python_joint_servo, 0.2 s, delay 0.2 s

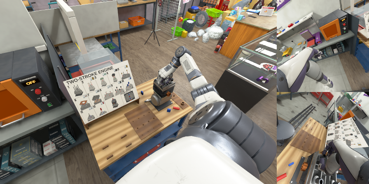R joints 19 52 18 55 74 -105 -100, 423 -602 243, 0 0 -100, 36 93 0, 4, tips 18 32 107, 18 60 108, 6 43 74, -10 40 66, -21 40 59. L joints -13 67 52 118 85 -95 16, 395 466 515, 0 -17 -98, -100 -1 0, 96, tips 15 12 123, 21 -106 124, 4 -106 125, -13 -107 122, -28 -104 102. Torso joints 906. Base. Head -44 47. Camera 107 -56 817, 49 -48 -73, -70 -72 0
right.servo_j([0.332, 0.908, 0.318, 0.957, 1.291, -1.831, -1.743])
right.gripper.move(0.004)
right.move_thumb(0.018, 0.032, 0.107)
right.move_index(0.018, 0.060, 0.108)
right.move_middle(0.006, 0.043, 0.074)
right.move_ring(-0.010, 0.040, 0.066)
right.move_little(-0.021, 0.040, 0.059)
left.servo_j([-0.229, 1.169, 0.909, 2.053, 1.475, -1.651, 0.277])
left.gripper.move(0.096)
left.move_thumb(0.015, 0.012, 0.123)
left.move_index(0.021, -0.106, 0.124)
left.move_middle(0.004, -0.106, 0.125)
left.move_ring(-0.013, -0.107, 0.122)
left.move_little(-0.028, -0.104, 0.102)
torso.move(0.906)
base.move(0.000, 0.000, 0.000)
head.move(-0.770, 0.819)

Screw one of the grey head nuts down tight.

right.servo_j([0.066, 0.795, 0.599, 1.281, 1.207, -1.581, -1.180])
right.gripper.move(0.000)
right.move_thumb(0.022, 0.063, 0.084)
right.move_index(0.025, 0.032, 0.084)
right.move_middle(0.006, 0.043, 0.071)
right.move_ring(-0.010, 0.040, 0.063)
right.move_little(-0.021, 0.040, 0.056)
left.servo_j([-0.229, 1.169, 0.908, 2.051, 1.475, -1.651, 0.275])
